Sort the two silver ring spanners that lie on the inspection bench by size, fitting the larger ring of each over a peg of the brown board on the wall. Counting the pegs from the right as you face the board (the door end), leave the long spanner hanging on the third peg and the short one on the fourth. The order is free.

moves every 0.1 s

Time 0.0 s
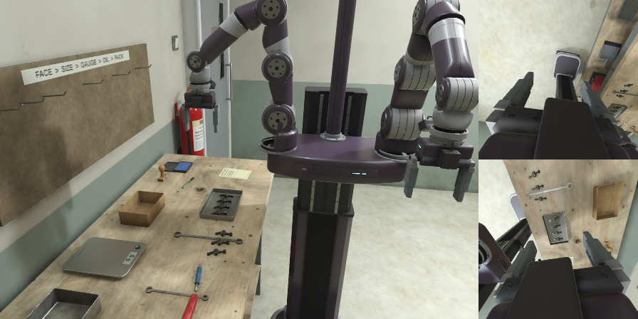C523 R466590529501600500402501518094e522493520 L608592419500600500402500517094e619497476

R501499500 L501500500
R500508497500502500500
R499521492500506500500
R497534486500510500500
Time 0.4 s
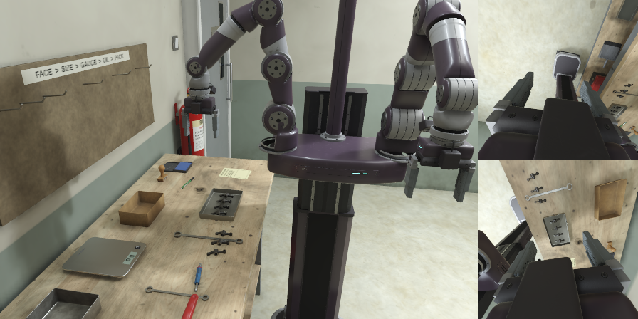C523 R466596526501600500403501524094e519494520 L608592419500600500402500517094e619497476

R497543483500514500494
R497548482499518501500
R497550482499521501486
R497551482500523501500
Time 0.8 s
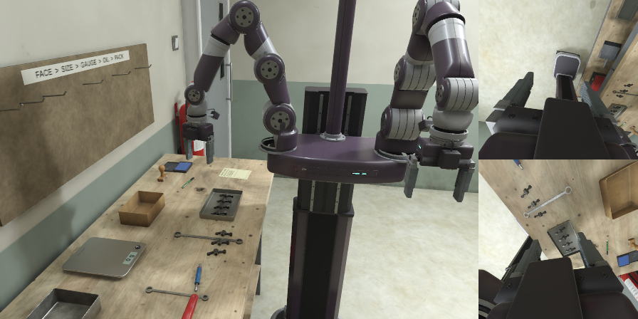C523 R464617519501600500413501549074e502499519 L608592419500600500402500517094e619497476

R498550483500525501484
R498550484499528501500
R498549486499529501487
R499547488500529501500 L501499501
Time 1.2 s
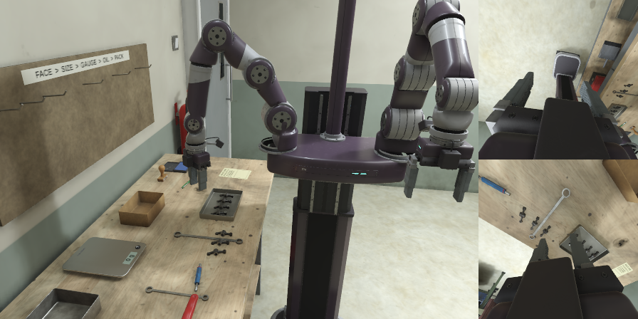C523 R463638512502600500439501579045e482511515 L608592419500600500402500517094e619497476

R499545489500529501492
R499543490499529501500
R499543492500530502500
R500542493500530501500
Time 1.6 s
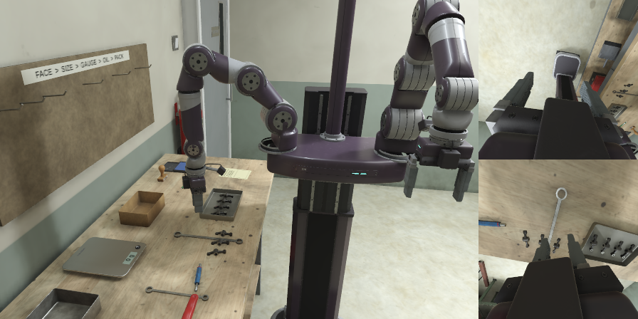C523 R463657508501600501478499597037e468528509 L608592419500600500402500517094e619497476

R500541494499529501500
R500538495499526501500
R500535497500523501500
R501531499500517501500
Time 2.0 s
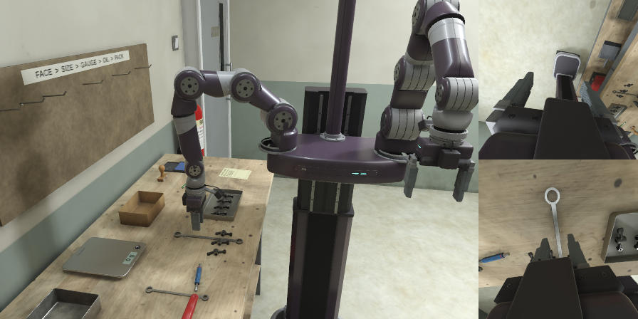C523 R462673506501600501514499599037e461544506 L608592419500600500402500517094e619497476

R501527500
R501518500499502501500
hold
R501500501
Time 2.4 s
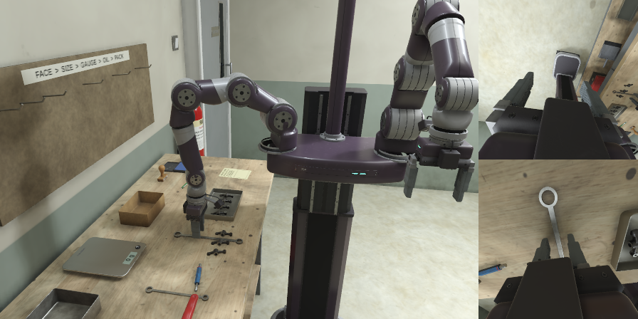C523 R462680506500600500518500598037e459553506 L608592419500600500402500517094e619497476

R501499501
hold
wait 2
R501498500
hold
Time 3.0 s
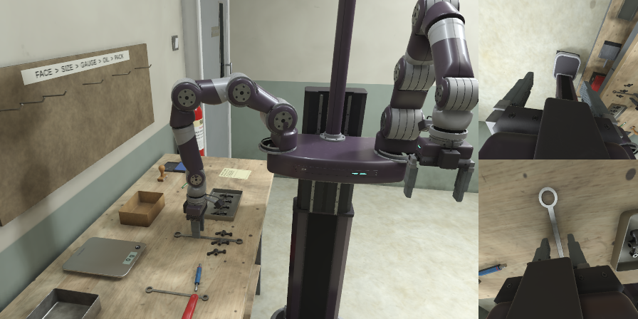C523 R462680506500600500518500598037e459552506 L608592419500600500402501517094e619497476

hold
hold
R501501501
R501503500
R502504499
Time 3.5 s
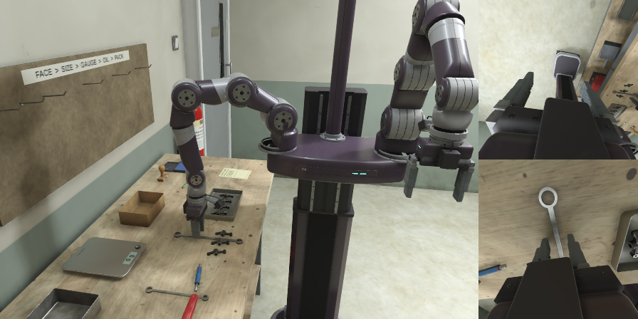C523 R462680506500600500518500598037e458553506 L608592419500600500402501517094e619497476

R502504499
R501504499
R501504499
R501504500
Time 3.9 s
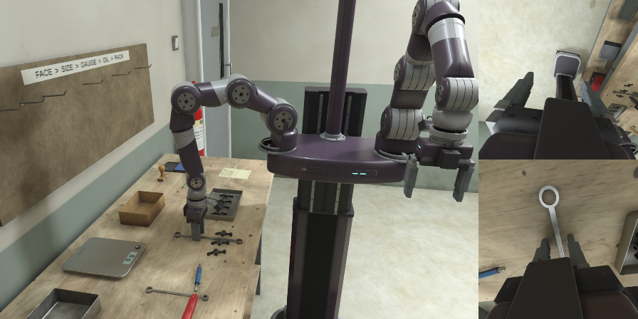C523 R462682505500600500518500598037e458555505 L608592419500600500402501517094e619497476

R501503500
R501503501
R501503501
R501499500
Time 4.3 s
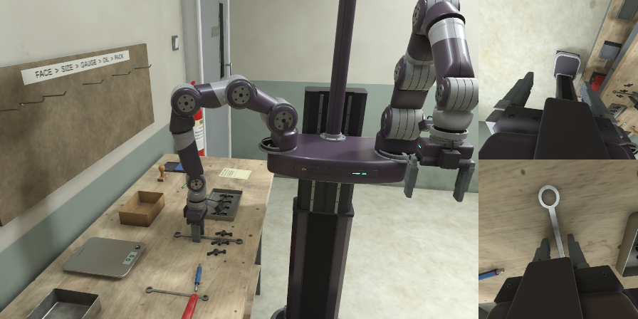C523 R462684505500600500518500598037e458557505 L608592419500600500402500517094e619497476

hold
hold
R501499501
hold
hold
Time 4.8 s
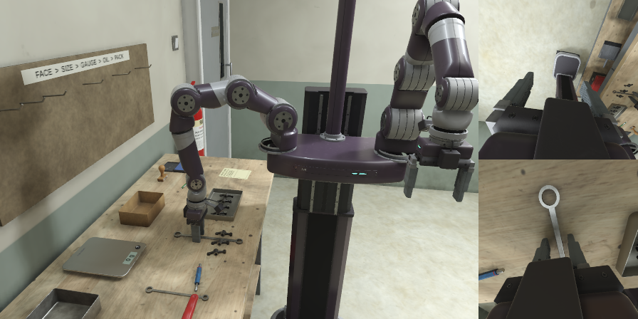C523 R462684505500600500518500598037e458556505 L608592419500600500402501517094e619497476

hold
R501499501501500500463
hold
hold
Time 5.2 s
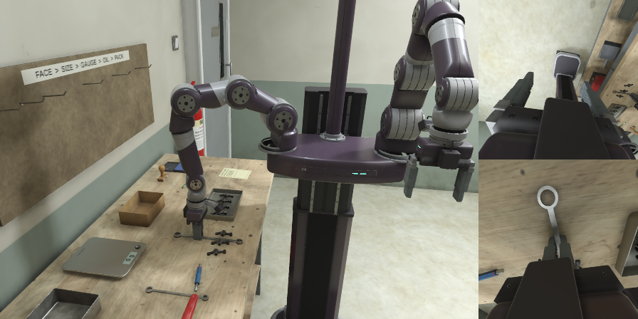C523 R462684505500600501518499598011e458556504 L608592419500600500402501517094e619497476

hold
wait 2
R501484501499501501500
R500468502
R498456504499500502500
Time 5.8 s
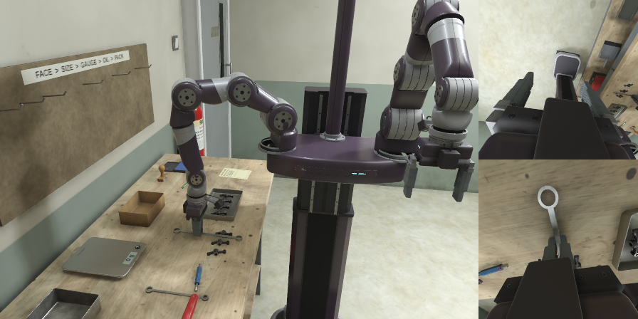C523 R462679505499600500519500598011e459550505 L607592419501600500402501517094e619497476

R495450506499500504500
R492447508499500506500
R491446509499501507500
R489447511500501508500
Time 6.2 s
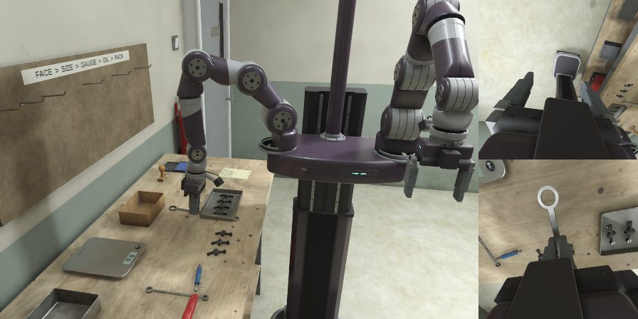C523 R459656508491600498519504598011e469529510 L608592419501600500402501517094e619497476

R487447512500501508500
R485448513500501508500
R484448514500502509500
R484450515501502509500
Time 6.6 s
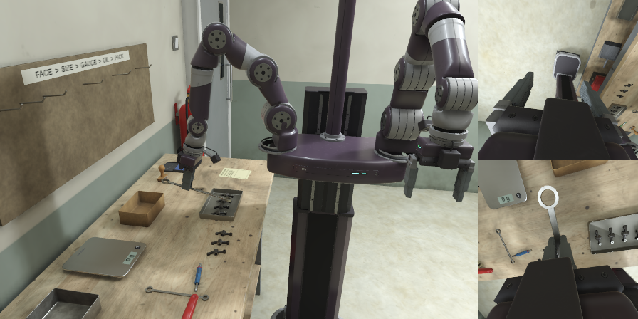C523 R452634513478598498520507598011e484511516 L608592420501600500402501517094e619497476

R484453516501501508500e529470509 Le500501500
R487463513501501506500e518477506 Le500501500
R490476510501501504500
R492483508501501503500
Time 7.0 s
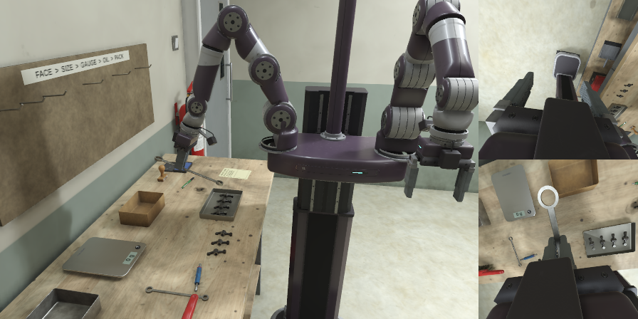C523 R446619518469595500521507598011e494501518 L608592420500600500402500517094e619497476

R493483506500500503500
R495482506500500503500
R495482507500501504500
R490473510500501505500
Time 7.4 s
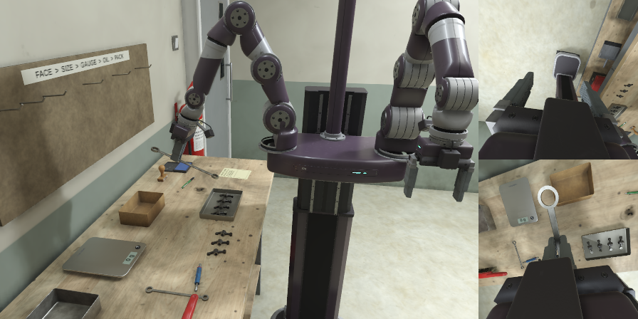C523 R443612520465594501522507597011e500499519 L608592419500600500402501517094e619497476

R483461515501501507500
R478453518502501509500
R476452519503501510500
R475453520504501510500
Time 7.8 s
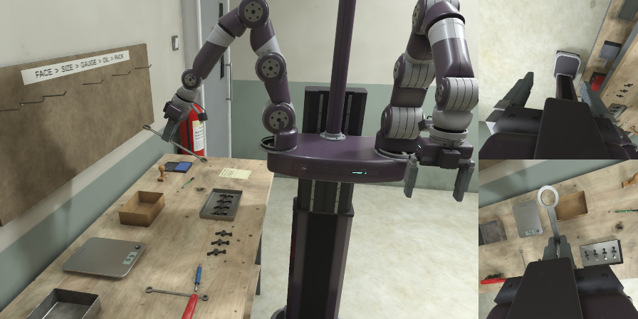C523 R434594527454589503522508597011e511495520 L608592420500600500402501517094e619497476

R474454519504500510500
R472454519504500510500
R471456519504500511500
R469458520505500511500
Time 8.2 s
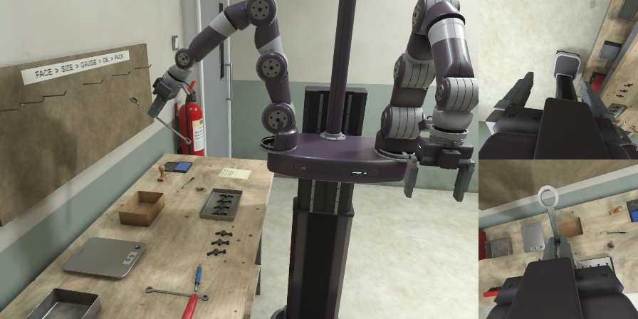C523 R422576534441581508521506598011e515494521 L608592420500600500402500517094e619497476

R468460519505500511500
R467465517505499510500
R469471515505499509500
R472479511504499507500
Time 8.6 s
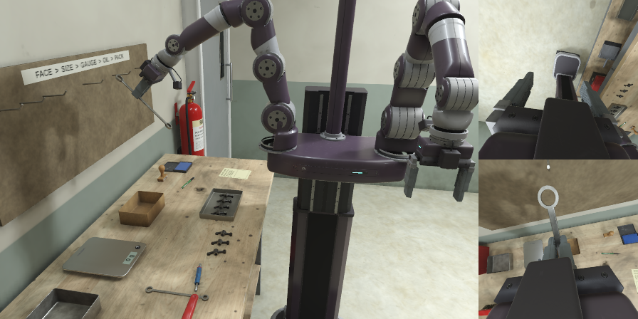C523 R407561541431571512519502598011e511495522 L608592420500600500402500517094e619497476

R476486508502500505500
R485492505
R495496502
hold
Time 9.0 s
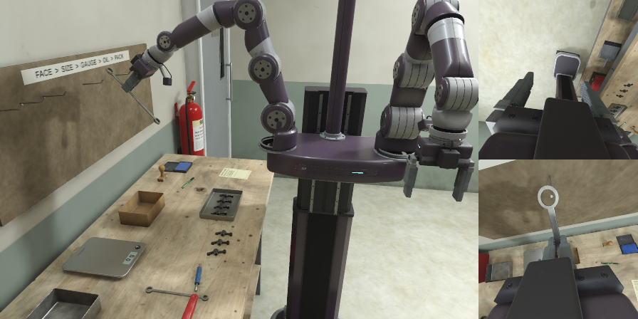C523 R400558544428568513519501598011e506496523 L607592420500600500402501517094e619497476

hold
hold
hold
hold
